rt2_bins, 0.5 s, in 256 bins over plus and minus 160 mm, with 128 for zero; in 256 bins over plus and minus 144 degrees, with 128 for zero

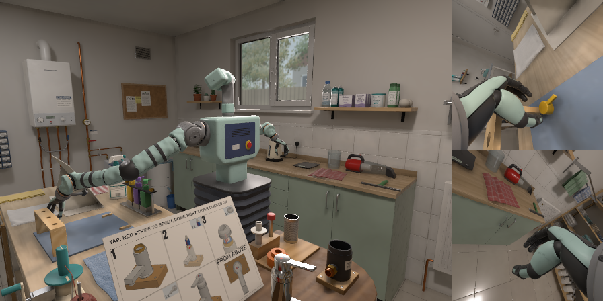R 30 -561 231, 0 0 -100, -72 -69 0, 40, tips 12 13 104, 18 66 105, 3 66 105. L 400 730 63, -8 23 -97, -94 -34 0, 39, tips 13 -13 104, 18 -65 105, 3 -65 105. Base. Camera -973 1001 571, 69 -70 -17, -71 -70 -1

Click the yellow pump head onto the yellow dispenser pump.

0 128 128 128 128 128 128 127 128 128 128 128 128 128 128 128 128 128 128 108 128 128 128 130 128 128 128 128 128 128 128 128 128 128 128 128
